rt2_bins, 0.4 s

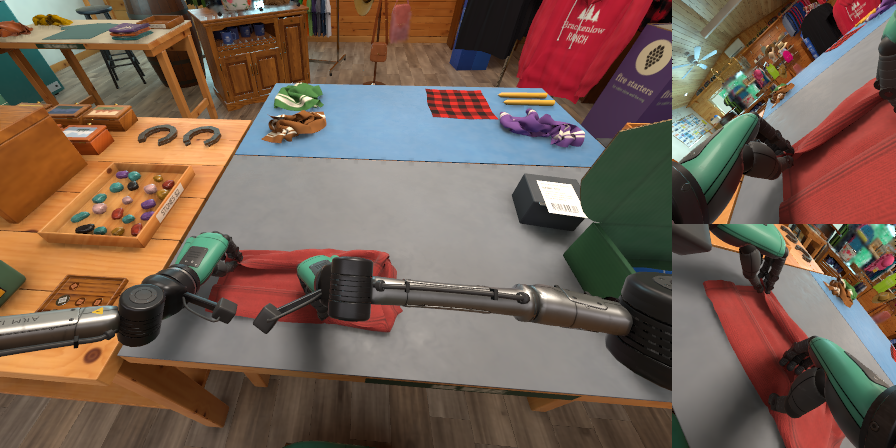R 389 77 18, 0 0 -100, 86 51 0, 46, tips 15 16 124, 21 78 125, 4 78 125, -13 78 122, -28 80 110. L 457 256 33, 47 -3 -88, -88 6 -47, 0, tips 14 -38 125, 22 -51 126, 4 -50 125, -13 -48 122, -28 -50 110. Base. Head 6 40. Camera 134 8 506, 68 7 -73, 10 -100 -1

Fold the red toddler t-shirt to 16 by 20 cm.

0 128 128 128 128 128 128 130 128 127 128 128 128 128 128 128 128 128 128 128 128 128 128 127 128 130 129 132 128 144 127 154 132 128 105 129 128 109 129 129 115 127 129 111 127 128 128 128 128 128
